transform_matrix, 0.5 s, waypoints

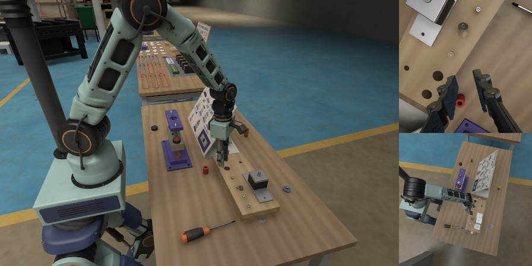R 465 48 149, 6 -1 -100, -68 -74 -3, 29. Base. Camera 194 -592 699, 22 82 -53, 96 -26 0
matrix: 0.734 -0.677 0.056 0.465 -0.677 -0.736 -0.011 0.048 0.048 -0.030 -0.998 0.149; gripper: 0.029
base: 0.000 0.000 0.000

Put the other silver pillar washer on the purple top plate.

matrix: 0.643 -0.766 0.002 0.520 -0.766 -0.643 -0.001 -0.023 0.002 -0.001 -1.000 0.093
